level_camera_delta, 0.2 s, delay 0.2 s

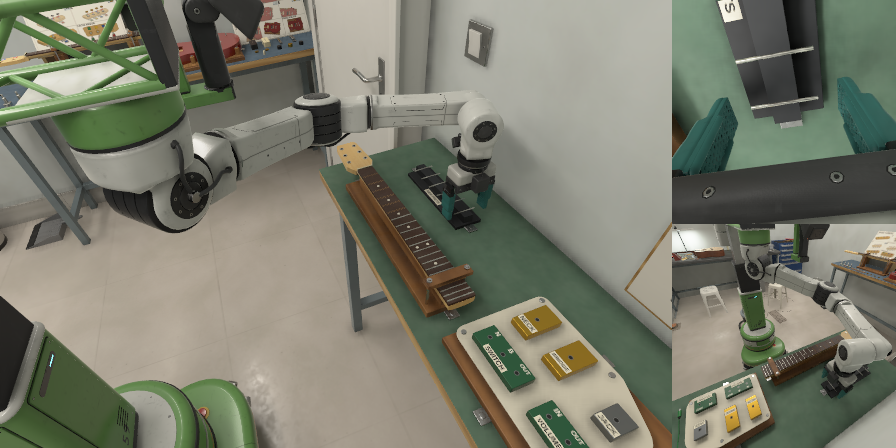R 257 619 696, 0 100 0, 94 0 33, 86. Base. Camera 662, -6 68 73, 100 9 0

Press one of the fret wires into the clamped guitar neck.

R500505500500500500480 B500500500
